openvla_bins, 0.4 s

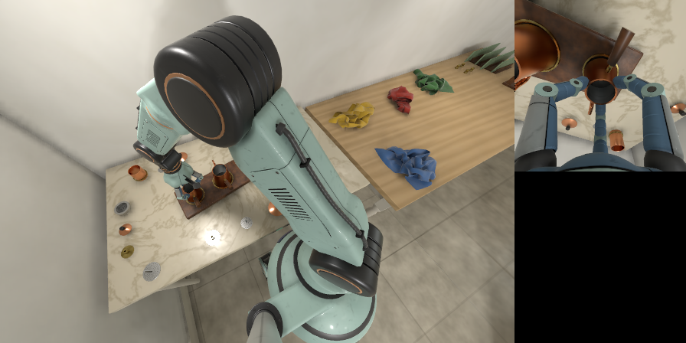R -263 63 662, 1 52 85, -90 38 -22, 42, tips 0 -27 146, 25 15 146, -26 15 146. Base. Camera 701, 0 -51 -86

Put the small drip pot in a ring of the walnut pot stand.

128 134 137 128 128 129 48 128 128 128 128 128 128 128 128 128 128 128 128
